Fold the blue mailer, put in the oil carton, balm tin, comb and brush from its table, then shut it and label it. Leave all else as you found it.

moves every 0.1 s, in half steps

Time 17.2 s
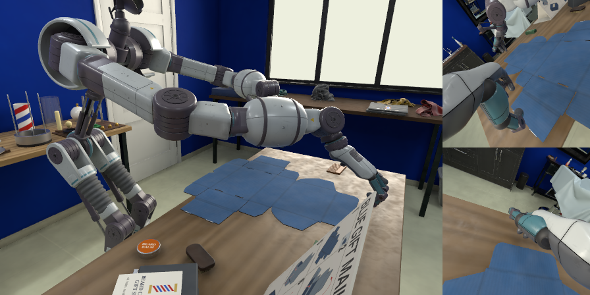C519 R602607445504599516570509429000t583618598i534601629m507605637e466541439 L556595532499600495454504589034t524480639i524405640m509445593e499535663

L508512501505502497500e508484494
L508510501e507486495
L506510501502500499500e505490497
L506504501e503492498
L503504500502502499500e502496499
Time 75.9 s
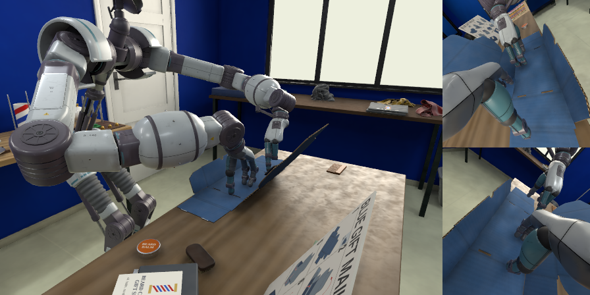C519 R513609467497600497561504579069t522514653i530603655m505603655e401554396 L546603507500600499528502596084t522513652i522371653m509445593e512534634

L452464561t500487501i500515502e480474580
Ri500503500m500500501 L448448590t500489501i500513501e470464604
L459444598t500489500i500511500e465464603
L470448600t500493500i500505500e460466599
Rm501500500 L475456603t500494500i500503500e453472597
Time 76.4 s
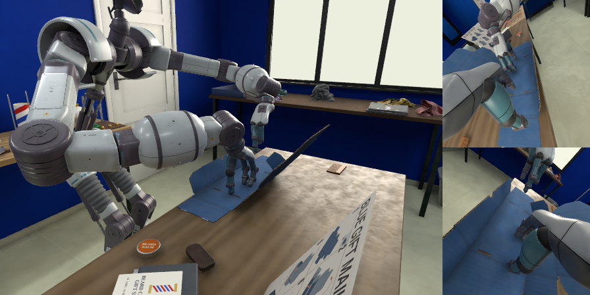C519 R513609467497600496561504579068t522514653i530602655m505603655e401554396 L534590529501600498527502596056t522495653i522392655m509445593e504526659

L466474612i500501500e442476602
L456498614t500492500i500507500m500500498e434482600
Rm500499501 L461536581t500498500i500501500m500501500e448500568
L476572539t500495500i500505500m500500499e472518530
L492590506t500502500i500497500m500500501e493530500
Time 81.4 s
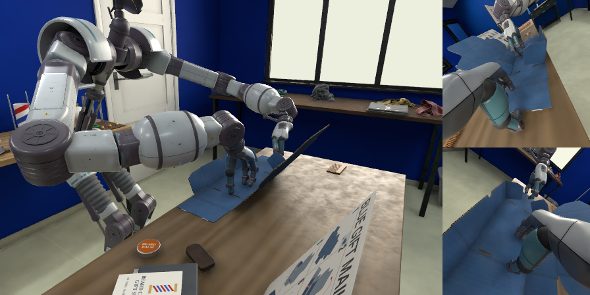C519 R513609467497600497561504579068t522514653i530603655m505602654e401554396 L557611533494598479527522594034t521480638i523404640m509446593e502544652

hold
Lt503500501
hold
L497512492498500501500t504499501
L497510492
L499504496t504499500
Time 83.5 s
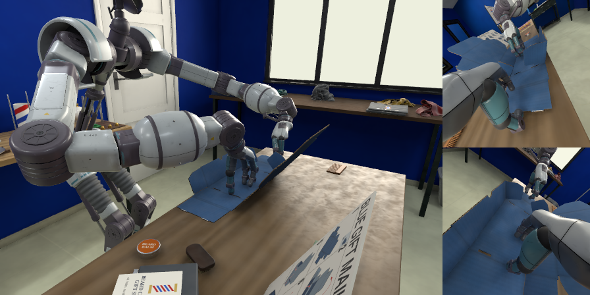C519 R513609467497600497561504579068t522514653i530602654m505602654e401554396 L557610532494598478527522594035t523481639i523404640m509446593e502544653

L497476492
L498466490e507480503
L494456485e508474504
Ri501503501 L491448480t501498499e507476503
Rm501500501 L482438471e508474501
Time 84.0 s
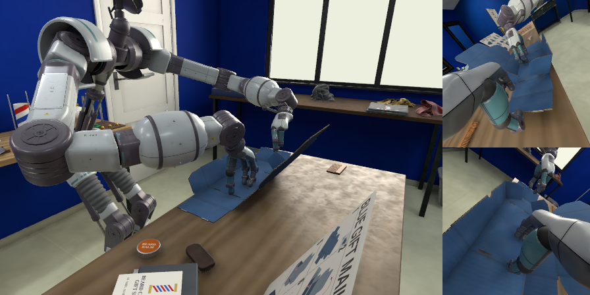C519 R513609467497600497561505579068t522514653i530602655m505602654e401554396 L555599530495598479527522594036t522481639i523404640m509446593e503539654

L476432463t502497499e510472498
L469432453e511472495
L465436444t502497499e514474485
Ri500503500 L459446438e515478480
L457458435e516482474
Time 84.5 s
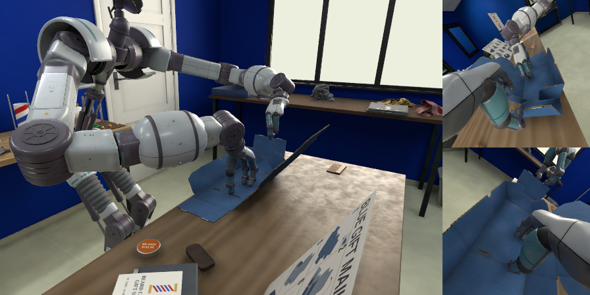C519 R514609467497600496561505579068t522514653i530602655m506603655e401554396 L546581516495598479527522594033t524478638i523404640m509446593e506531651

L455474432e517490471
L455486432498500501500e516494467
Rm499500500 L458498437t500500501e513500466
L466502445e511500470
L472510456
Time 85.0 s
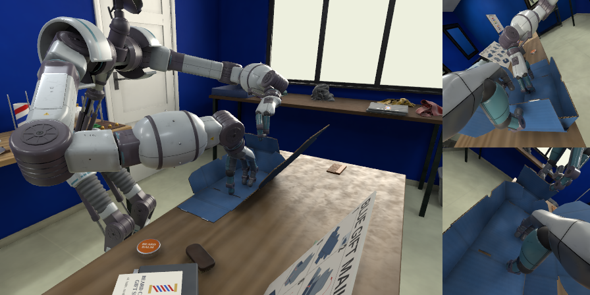C519 R513609467497600496561505579068t522514653i530602654m506603654e401554396 L534579500494598479527522594033t524479639i523404640m509446593e510529643

L483510473
Ri500503501m500499500 L506504505t499500500
L531498537
L549500563t500501500e486500539
L560506575e484498543
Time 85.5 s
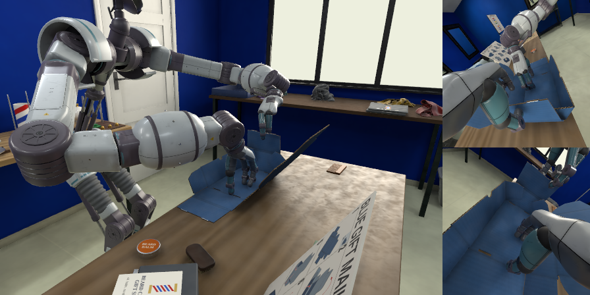C519 R513609467497600497561504579068t522514653i530602655m505602654e401554396 L539579508494597478527522594034t523479639i523404640m509446593e509530645

L561506577e483500539
L558502572e484498536
L542484553
L527468532
L515472514
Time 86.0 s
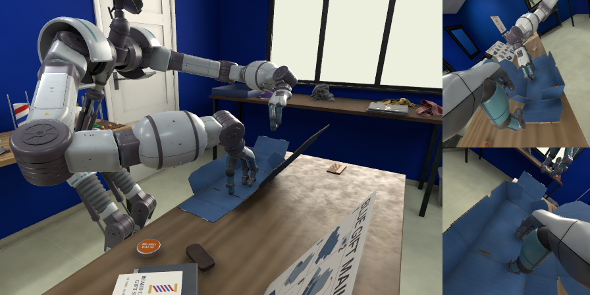C519 R513609467497600497561504579068t522514653i530602655m505602654e401554396 L550574523494597478527523594034t523480639i523404640m509446593e506529654

hold
hold
Ri501502500
hold
Lt500503503i500496505m500500505
Lt501512511i501485512m499497524
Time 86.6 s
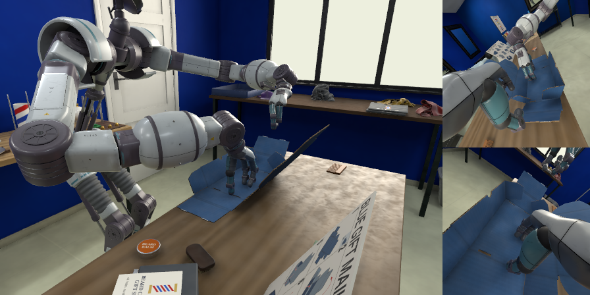C519 R513609467497600497561504579068t522514653i530602654m506602654e401554396 L550574523494597478527523594035t523480639i523403641m509446594e506528654

Rm500501501 Lt501523513i503473513m497471550
Lt500526510i506473508m497434554
Lt497522503i506485502m498436536
Ri500502501 Lt501513500m500456512
Lt498505499i502497499m501480500
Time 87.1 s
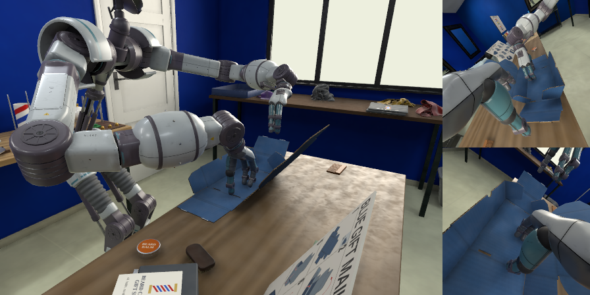C519 R513609467497600496561505579068t522514653i530602654m506602654e401554396 L550574523494597478527522594115t523512652i529373654m505381655e506528654

Lt499502499m500489500
hold
Rm500502501 Lt499501500i500499500
Lm500499500
hold
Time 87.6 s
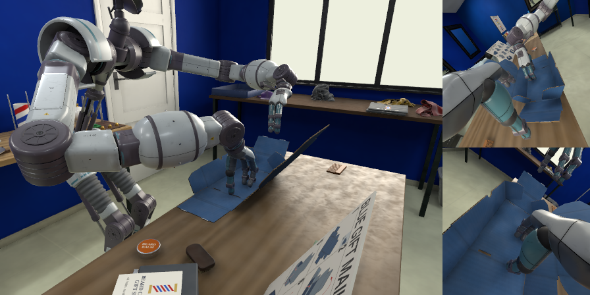C519 R513609467497600496561504579068t522514653i530602655m506602654e401554396 L550574523494597478527523594119t521514652i530369653m506370655e506528654

hold
Rm501502500
R492498499492506506500t500504500i500497500m500497500 L502504523502486506500
R484446502493516507500t500507500i500493500m500493500 L503506567505458514500e462478578
R481390511495528503500t500510500i500489500m500489500 L500504598508438519500e444462608
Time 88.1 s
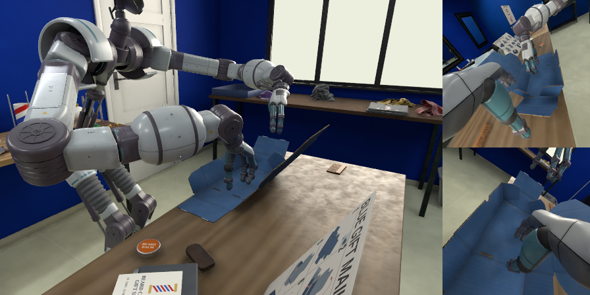C519 R512602466494600495568508573060t522518653i530598655m506598655e401552395 L551575532492598480505520598119t521514652i530370653m506370654e502526661

R481358518496538501500t500511500i500489500m500488500 L496500606509434520500e439458604
R479366519497544502500t500510500i500489500m500488500 L492506593508434521500e442464587
R489376515500546503500t500509500i500489500m500489500 L498508574508432521500
R511396505501546502500t500509500i500494500m500495500 L501520553508440519500
R544414489501546502500t500503500i500494500m500496500 L500528534508454514500
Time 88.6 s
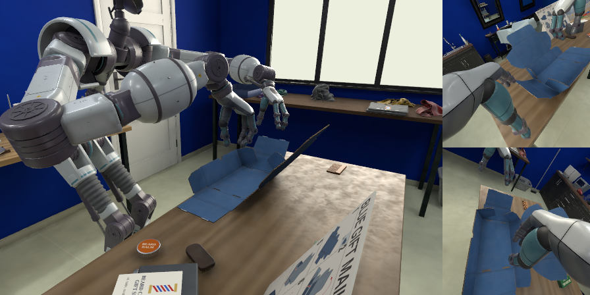C519 R510568470493600497592508539031t522532653i530584655m506583655e404541391 L550577552485597481447508584119t521514652i530370653m506370654e488517683

R574428473501546502500t500503500e568476516 L498548518504470509500
R599434460500548500500i500498500e579474522 L499572506502486503500
R615436451498548501500t500507498i500495499m500497499e591474532 L499568498
R623442445498546501500t500502500i500499500m500499500e592474538 L500536497
R623450443499546498500e589472540 L500508500
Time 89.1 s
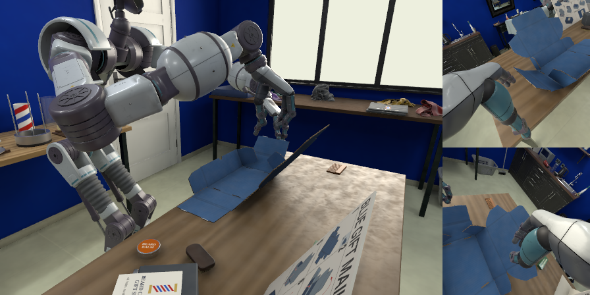C519 R539550458490600501599510496022t522536653i530579654m506580654e425534399 L550590553484597481439506579119t521514652i530370653m506370654e487519684

R618458442499548498500i500502500m500501500e583472542
R608472439500548507500e585468548
R600488437507546520500i500501500e592462558
R591504441511542529500e593460567
R578508448513538530500e587458568
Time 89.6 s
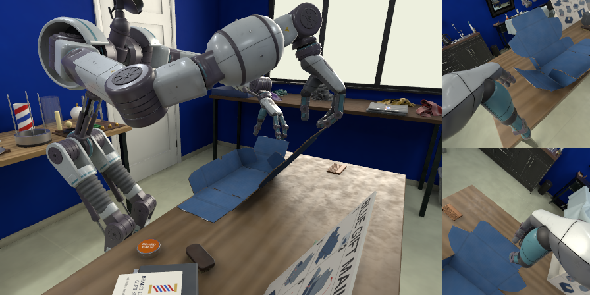C519 R566545443476596515586528457025t522535653i530581655m506581654e450525413 L549590554485597481439506579119t521514652i530370653m506370654e487519684

R567506453512534528500e579454571
R546506465508526521500e559462559
R521504485
R502506496498502501500
R498504497
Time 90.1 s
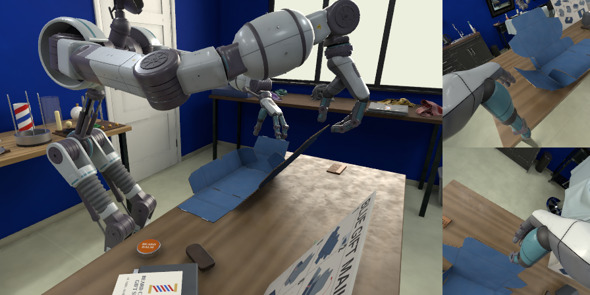C519 R573545438467591524574541446025t522535653i530581655m506581654e462517425 L549590554485597481439506579119t521514652i530370653m506370654e487519684

hold
hold
hold
hold
R498500501 L498498501
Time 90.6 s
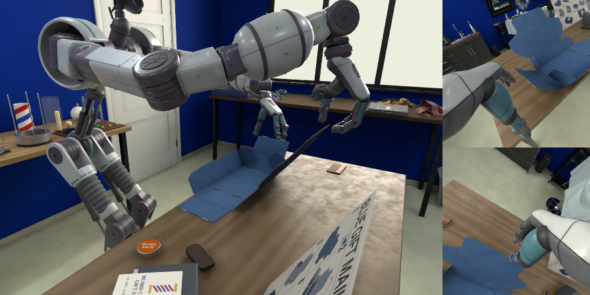C519 R573546438467591524574541446025t522535653i530581655m506581654e462517425 L549590554485597481439506579119t521514652i530370653m506370654e487519684

hold
R498500501 L498498501
hold
hold
R491516509
R482532515
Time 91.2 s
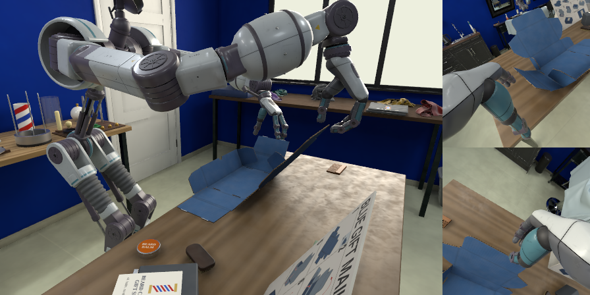C519 R572547439467591524574541446025t522535653i530581655m506581654e461518424 L549589554485597481439506579119t521514652i530370653m506370654e486519684

R478540518
R478538518t500503500i500498500m500499500
R477540519t500506500i500495500m500496500
R474542518i500495500
R482526513t500505500i500495500m500496500
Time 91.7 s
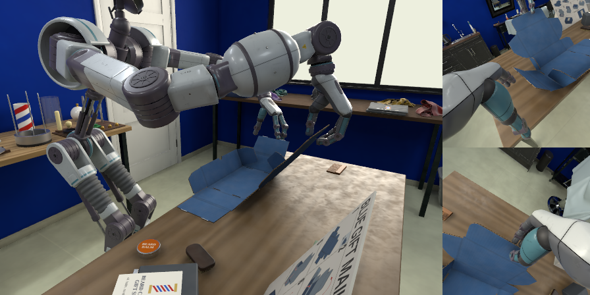C519 R566558444467591523574540446017t522539653i530577655m506578654e456528420 L549589554485597481439506579119t521514652i530370653m506370654e486519684

R493510505t500505500i500495500m500496500
Rt499505500i500495500m500496500
Rt499505500i500494500m500496500
Rt500505500i500494500m500495500
Rt500505500i500494500m500495500
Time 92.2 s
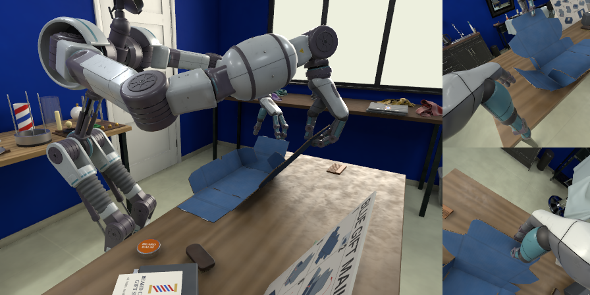C519 R565559444467591524574541446004t521546654i530569655m506572654e455529420 L549589554485597481439506579119t521514652i530370653m506370654e486519684

Rt500505500i500495500m500495500
R498498501t500500499i500499499m500495500
R485490510499500498500t500503499i500496499m500500499
R470478523497500495500t501512496i500491497m500498499e481500479
R451468534494500492500t502522493i499486495m500496498e468502469
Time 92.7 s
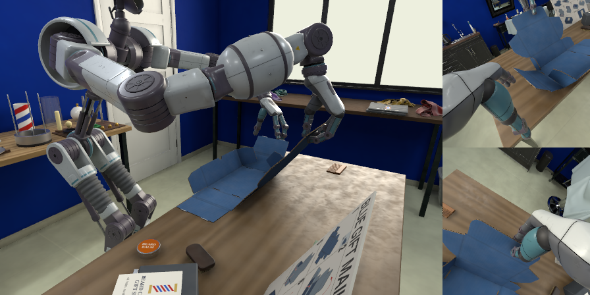C519 R562557446469592523575539446000t521547654i530567655m506568654e453529418 L549590554484597481439506579119t521514652i530370653m506370654e487519684

R435460546491500487500t503527489i499482492m501493496e460506464
R423462554489500484500t503525490m501493496e455510463
R418466560486500480500t503525490i499481492m501492496e456504465
R422476560486500483500e459484463
R432486553489498488500m500493497e468478469
